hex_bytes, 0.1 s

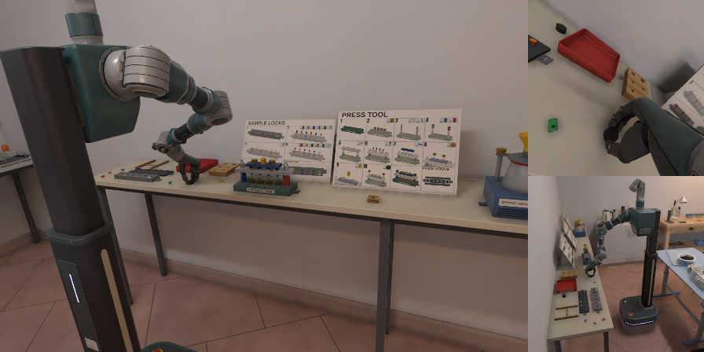R -362 439 1356, 1 100 0, 57 0 82, 21, tips 15 26 124, 24 62 126, 6 62 125, -10 40 64, -21 39 57. Base. Camera 457, -2 31 95, 100 8 0

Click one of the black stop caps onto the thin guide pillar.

800800800800800800EEC8008008008008008008008008008007FF7EF80080E7E3800800800
